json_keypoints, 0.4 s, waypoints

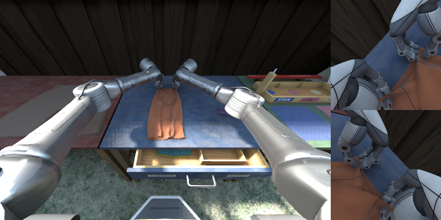R 845 -77 816, -3 -1 -100, 93 38 -3, 0, tips 19 51 126, 24 65 132, 6 69 132, -11 73 131. L 856 49 815, -3 1 -100, -93 38 4, 1, tips 19 -49 127, 24 -64 132, 6 -69 132, -11 -73 132. Base. Head 0 45. Camera 139 0 1302, 70 0 -71, 0 -100 0
{"right": {"points": [848.7, -76.0, 935.5, 836.1, -80.6, 815.8, 854.6, -73.1, 815.2], "thumb": [19.3, 50.7, 126.1], "index": [24.2, 64.7, 131.9], "middle": [6.3, 68.5, 132.1], "ring": [-11.1, 73.5, 131.3]}, "left": {"points": [859.7, 48.0, 935.2, 846.0, 53.4, 815.6, 865.4, 45.4, 814.9], "thumb": [19.0, -49.4, 127.2], "index": [23.8, -64.3, 132.5], "middle": [6.4, -68.9, 132.5], "ring": [-11.2, -72.6, 131.7]}, "base": [0.0, 0.0, 0.000], "head": [0.002, 0.786]}

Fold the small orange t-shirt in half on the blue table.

{"right": {"points": [846.3, -76.8, 936.1, 833.7, -81.4, 816.5, 852.2, -73.9, 815.9], "thumb": [17.1, 46.4, 130.5], "index": [23.8, 61.5, 133.2], "middle": [6.3, 65.6, 133.6], "ring": [-11.1, 64.5, 131.3]}, "left": {"points": [856.9, 49.2, 935.4, 843.1, 54.6, 815.8, 862.5, 46.7, 815.1], "thumb": [16.9, -45.9, 130.0], "index": [24.1, -60.7, 132.7], "middle": [6.4, -66.3, 133.5], "ring": [-11.2, -64.6, 131.8]}, "base": [0.1, 0.1, 0.000], "head": [-0.001, 0.784]}
